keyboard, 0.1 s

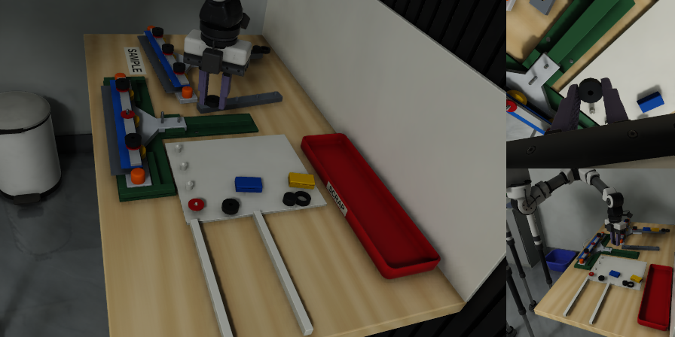R -13 438 721, 0 100 -1, 98 -1 -21, 28. Base. Camera 536, 9 64 77, 99 -15 0

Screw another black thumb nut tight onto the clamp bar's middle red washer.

> a28 r3 w2 q11 x6
